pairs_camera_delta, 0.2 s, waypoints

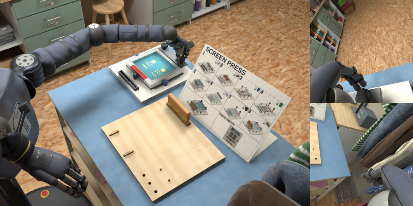R -238 198 824, 0 69 72, 99 11 -10, 96, tips 15 -12 123, 21 106 124, 4 106 125, -13 107 122, -28 104 102. L 129 -217 1569, 0 69 72, -55 60 -57, 41, tips 15 -19 124, 23 -75 126, 7 -74 125, -10 -40 66, -21 -40 60. Base. Camera 1933, 0 -69 -72

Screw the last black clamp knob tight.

R: position x=+1 y=+0 z=+0 thumb thumb_x=+0 thumb_y=+0 thumb_z=+0 | L: position x=+0 y=+1 z=+1 rotation rx=+0.0 ry=+0.1 rz=+0.1 grip=-3 thumb thumb_x=+0 thumb_y=-5 thumb_z=+0 index index_x=+0 index_y=+4 index_z=+0 middle middle_x=+0 middle_y=+4 middle_z=+0 ring ring_x=+0 ring_y=+0 ring_z=-1 little little_x=+0 little_y=+0 little_z=+0 | base forward=+0 left=+0 turn_left=+0.0
